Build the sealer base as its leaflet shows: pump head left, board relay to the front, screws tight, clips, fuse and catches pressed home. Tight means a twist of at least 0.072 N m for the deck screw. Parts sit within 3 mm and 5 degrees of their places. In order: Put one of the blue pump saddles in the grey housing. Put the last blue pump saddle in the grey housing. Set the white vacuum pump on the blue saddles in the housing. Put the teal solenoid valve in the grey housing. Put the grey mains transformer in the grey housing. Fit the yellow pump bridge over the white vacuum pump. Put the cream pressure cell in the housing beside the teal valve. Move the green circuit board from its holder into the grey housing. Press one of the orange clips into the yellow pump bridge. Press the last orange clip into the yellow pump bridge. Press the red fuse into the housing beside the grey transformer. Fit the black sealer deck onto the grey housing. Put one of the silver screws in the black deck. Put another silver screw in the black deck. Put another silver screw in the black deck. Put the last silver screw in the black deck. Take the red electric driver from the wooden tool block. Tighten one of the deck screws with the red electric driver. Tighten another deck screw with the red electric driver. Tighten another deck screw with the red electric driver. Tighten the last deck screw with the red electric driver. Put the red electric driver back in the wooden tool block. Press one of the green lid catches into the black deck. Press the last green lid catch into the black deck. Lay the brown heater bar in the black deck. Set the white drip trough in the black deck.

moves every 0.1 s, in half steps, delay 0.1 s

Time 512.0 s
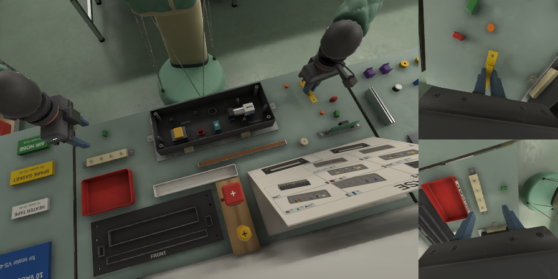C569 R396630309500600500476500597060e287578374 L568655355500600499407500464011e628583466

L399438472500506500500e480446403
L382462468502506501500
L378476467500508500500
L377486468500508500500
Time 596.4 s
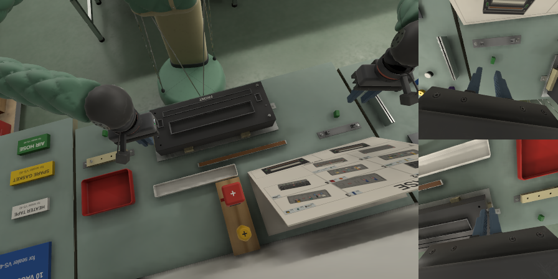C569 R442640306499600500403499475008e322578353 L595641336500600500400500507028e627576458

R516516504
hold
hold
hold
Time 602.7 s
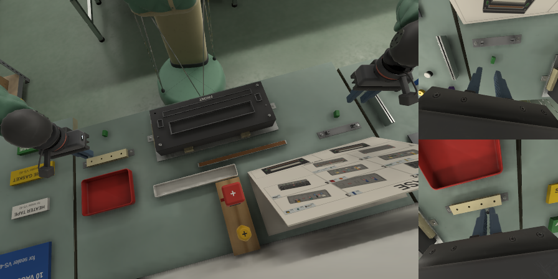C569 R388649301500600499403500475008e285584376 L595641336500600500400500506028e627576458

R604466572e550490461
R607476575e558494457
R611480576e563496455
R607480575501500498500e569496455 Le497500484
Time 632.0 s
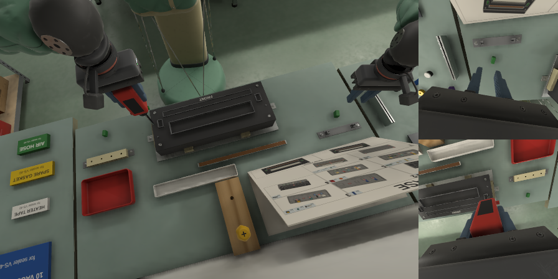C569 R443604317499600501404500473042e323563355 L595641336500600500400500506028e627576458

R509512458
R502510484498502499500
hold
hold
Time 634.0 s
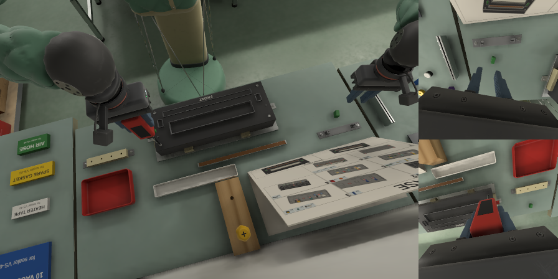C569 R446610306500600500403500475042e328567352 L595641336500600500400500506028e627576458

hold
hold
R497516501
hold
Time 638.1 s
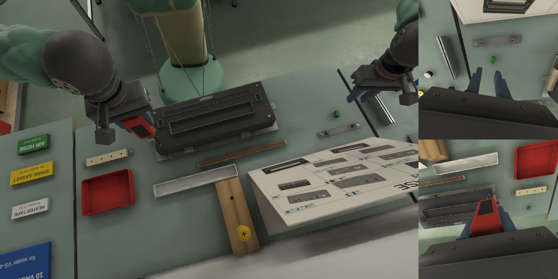C569 R446609305500600500405500468042e328566352 L595641336500600500400500506028e627576458

R535468474500502500500
R568468452
R595476430500504500500
R607486422e646492474
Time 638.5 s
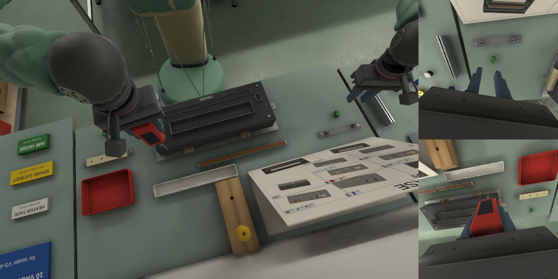C569 R457604297500600501405500469042e339564349 L595641336500600500400500506028e627576459

R608488420498504499500
R605488421496506499500
R602490424
R595492430498504499500
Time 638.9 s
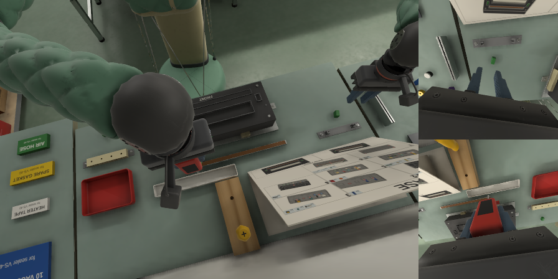C569 R481602279500600501404500473042e368562346 L595642336500600500400500506028e627576458

R590496435
R572506447498502499500
R548516466
R521516482
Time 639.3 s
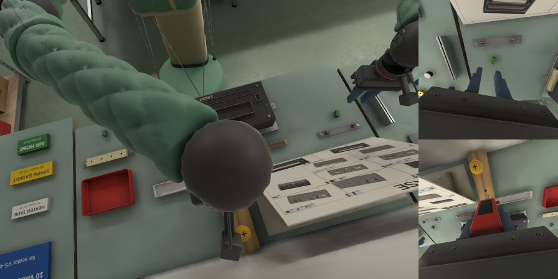C569 R499604266500600501403500475042e399562348 L595642336500600500400500506028e627576458

R504506495498502499500
hold
hold
R499498504
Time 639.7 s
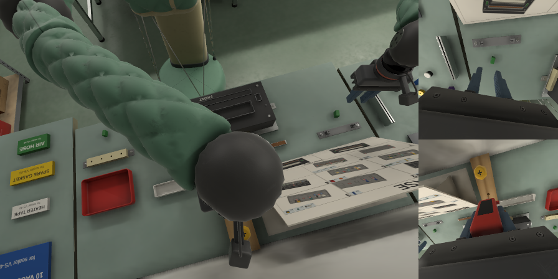C569 R500606265500600500403500475042e405563349 L594641336500600500400500506028e627576458

R499508504
R498516506499500502500
R496520505
R497518503
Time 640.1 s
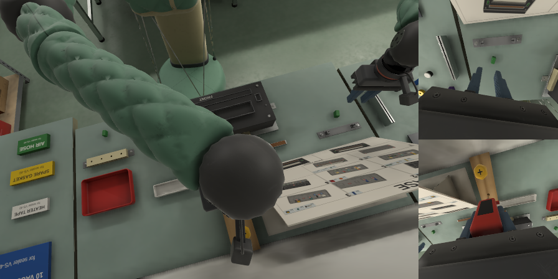C569 R501609265499600500403499475042e405565349 L595641336500600500400500506028e627576459

R497514503
R498508506
R498506506
R497504503
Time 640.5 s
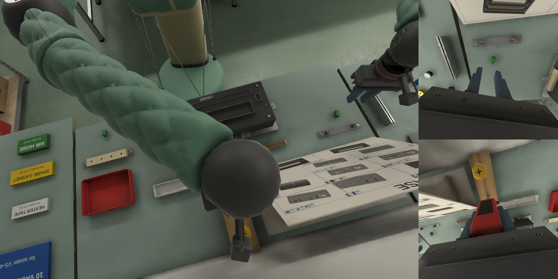C569 R501612265499600500403499475042e404567349 L595641336500600500400500506028e627576458

hold
R497496503
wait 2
R497514503
R497534503
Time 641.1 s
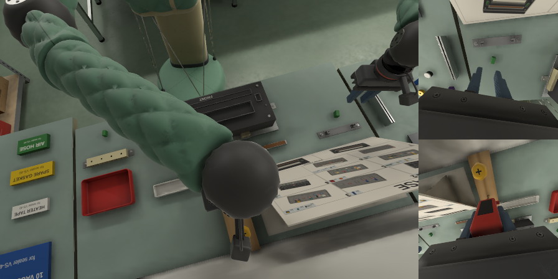C569 R501613265499600500403499475042e404567348 L595641336500600500400500506028e627576458

R497544503
R497538503
R497530503
R497520503
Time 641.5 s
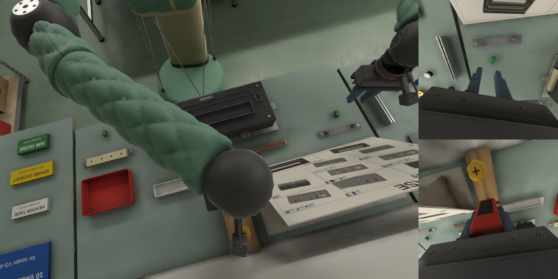C569 R501621265499600500403499475042e403572348 L595641336500600500400500506028e627576458

R497506503
hold
hold
R499498504500500500518
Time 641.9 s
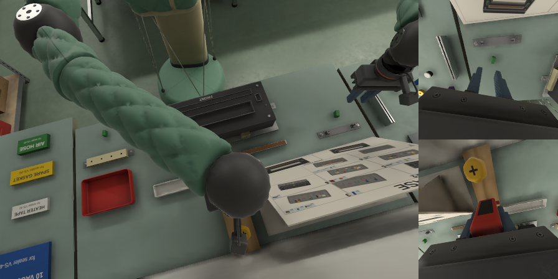C569 R501625265499600500403500475042e403574347 L595641336500600500400500506028e627576458

hold
hold
hold
hold
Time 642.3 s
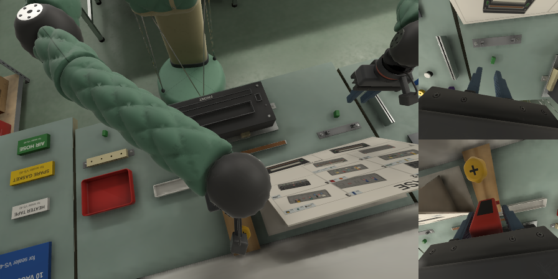C569 R501626265499600500403499475060e403574348 L595641336500600500400500506028e627576458

hold
hold
R497476503
R497450503
R499414504
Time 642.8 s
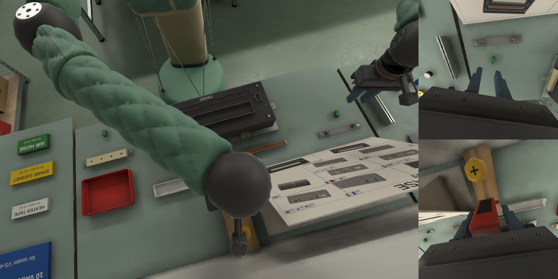C569 R501623265499600500403499475060e403573348 L595641336500600500400500506028e627576458

R493394508
R465396519
R431424537500502500500
R400458547500504500500
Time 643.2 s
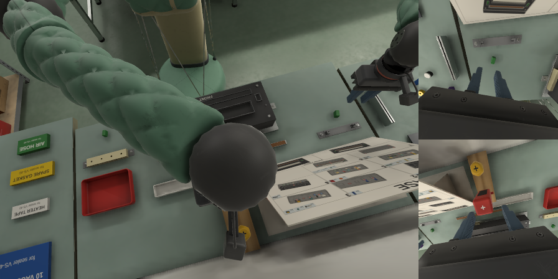C569 R496603267499600500403499475060e400563348 L595642336500600500400500507028e627576458

R384482556500504500500
R378496562502504501500
R378498566502504501500
R378498566502504501500
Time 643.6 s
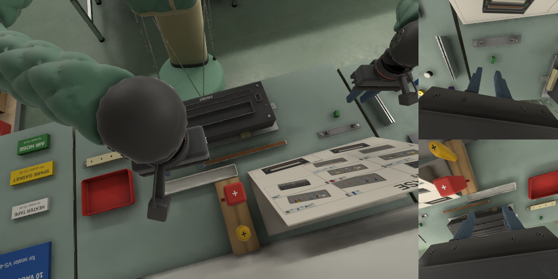C569 R473600279499600499402499478060e369560346 L594641336500600500400500506028e627576458

R378498566503504499500
R378498566503506499500
R377500564502506501500e383508530
R377500564502504501500e387506536
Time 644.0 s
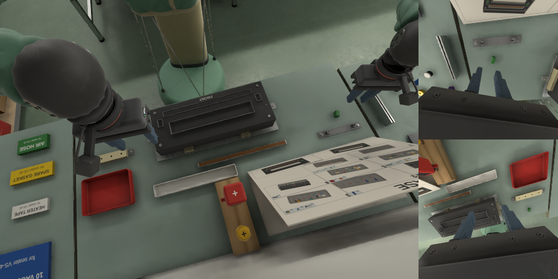C569 R447600293500600499402499482060e339562350 L595641336500600500400500506028e627576459

R377498564502504501500e389510541
R379498565502506501500e392514546
R374498567503506499500e389514553
R374500567503506499500
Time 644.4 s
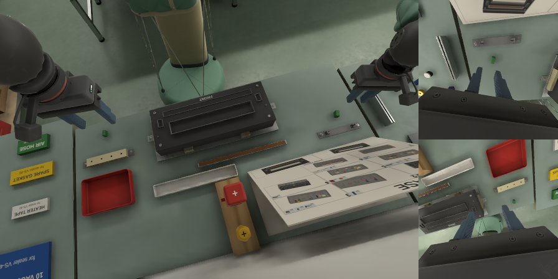C569 R422600306499600499401499485060e312562360 L595641336500600500400500507028e627576458

R377500564502506501500
R385514560502504501500
R395532555502504501500
R424574539502504501500e441540545
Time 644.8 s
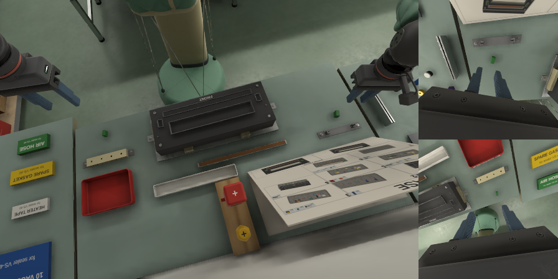C569 R397602319500600499401500489060e288565375 L595641336500600500400500506028e627576458

R461610520502504501500e469552521
R482634508502504501500e488562504
R490636505500504500500e496562499
R492630505498504499500e498556499
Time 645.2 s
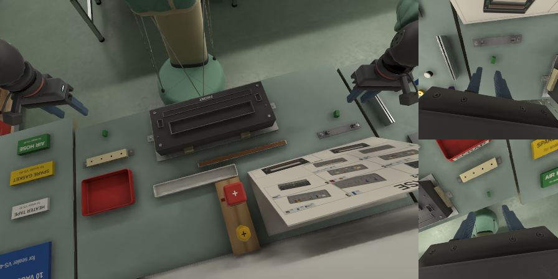C569 R389626322499600500400499492060e278575382 L595641336500600500400500506028e627576458

R494628506500504500500
R496604505
R499574502498502499500
R497540503
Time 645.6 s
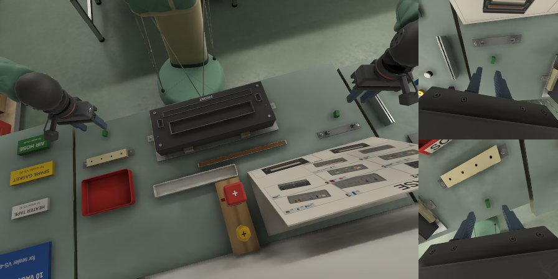C569 R388648323499600500400499494060e277587383 L595641336500600500400500507028e627577458

R499512504
R499498502
hold
hold
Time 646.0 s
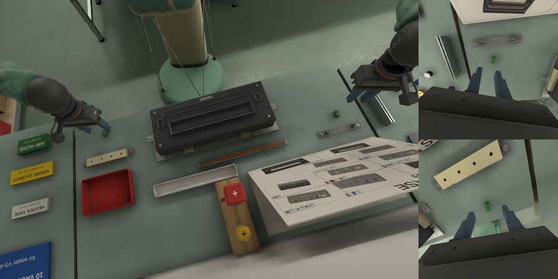C569 R388654323499600500400499494060e277589383 L595641336500600500400500506028e627577458

hold
R497514501501498498468
R499530502
R499536504
R499532502
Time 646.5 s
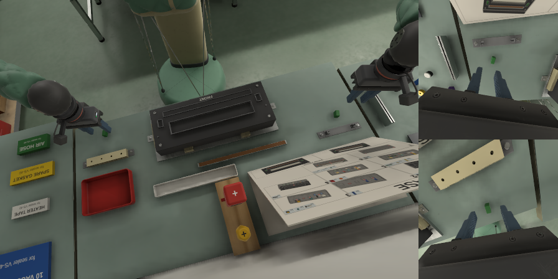C569 R388657323500600500400500494043e277591383 L595641336500600500400500506028e627577458

R499518502
hold
hold
R497498501500500500472
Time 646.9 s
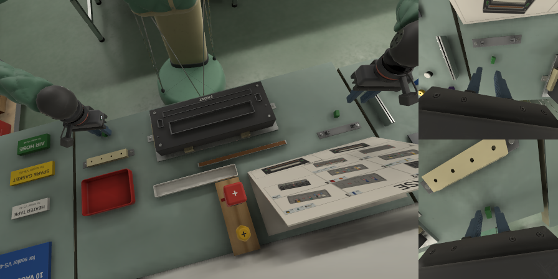C569 R389662323500600500400500494028e277593383 L595641336500600500400500506028e627577458

R497498501
hold
hold
R499494502
R499476502
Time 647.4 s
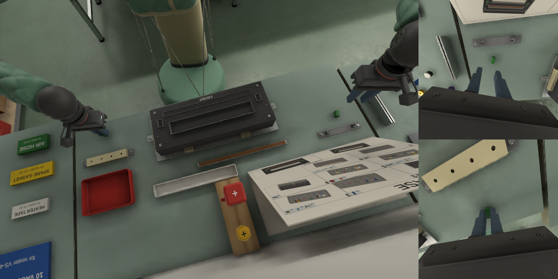C569 R388662323500600500400500494011e277593383 L595641336500600500400500506028e627576458

R508452503500498500500e508478490
R537430503501494498500e530470470
R576422502500492500500e558468445
R607436503502488501500 Le498500489
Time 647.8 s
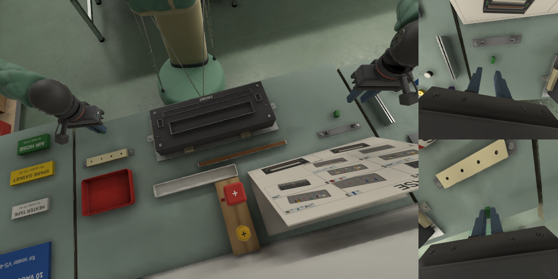C569 R392653323501600500400501492011e279589381 L595641336500600500400500506028e627576458

R625448503502486501500
R632460505500486500500
R631476509498488499500
R632476505499488497500
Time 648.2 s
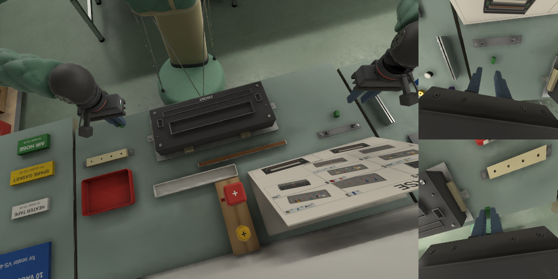C569 R417643323499600501402500483011e298583366 L595642336500600500400500506028e627576458

R624482504499490497500
R583502505500494500500
R545518504500496500500
R514514503
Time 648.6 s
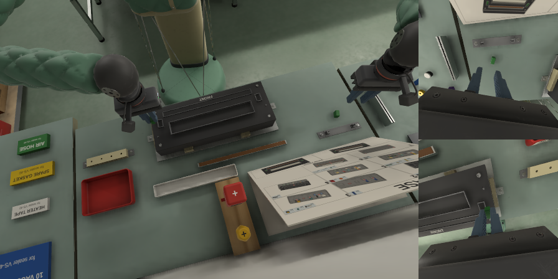C569 R442640324499600501403500476011e319583355 L595642336500600500400500507028e627576458

hold
hold
R499498502
hold
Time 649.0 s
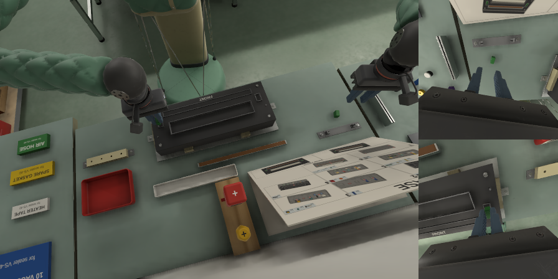C569 R444642324500600501403500475011e321584354 L594641336500600500400500506028e627576458

hold
R499504502498500499500
R499512502
R499516502498500499500
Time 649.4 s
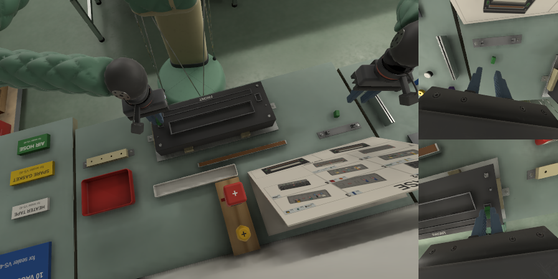C569 R444642324500600501403500475011e321584354 L595641336500600500400500506028e627576458

R497516501
R497510501
hold
hold
